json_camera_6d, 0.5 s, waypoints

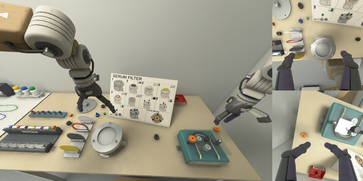R 428 155 451, -1 78 62, -97 13 -18, 38, tips 0 -28 146, 0 27 147. L -175 87 406, 0 78 63, 100 3 -3, 126, tips 0 75 146, 0 -74 147. Base. Camera 553, 0 -78 -63
{"right": {"position": [0.428, 0.155, 0.451], "rotation": [0.227, 0.607, -0.762, -0.974, 0.135, -0.182], "gripper": 0.038, "thumb": [0.000, -0.028, 0.146], "index": [0.000, 0.027, 0.147]}, "left": {"position": [-0.175, 0.087, 0.406], "rotation": [0.045, -0.626, 0.779, 0.999, 0.028, -0.035], "gripper": 0.126, "thumb": [0.000, 0.075, 0.146], "index": [0.000, -0.074, 0.147]}, "base": [0.000, 0.000, 0.000]}

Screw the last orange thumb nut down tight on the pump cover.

{"right": {"position": [0.499, 0.186, 0.515], "rotation": [0.831, 0.353, -0.430, -0.557, 0.523, -0.646], "gripper": 0.039, "thumb": [0.000, -0.028, 0.146], "index": [0.000, 0.027, 0.147]}, "left": {"position": [-0.176, 0.087, 0.406], "rotation": [0.045, -0.626, 0.778, 0.999, 0.027, -0.035], "gripper": 0.126, "thumb": [0.000, 0.075, 0.146], "index": [0.000, -0.074, 0.147]}, "base": [0.000, 0.000, 0.000]}
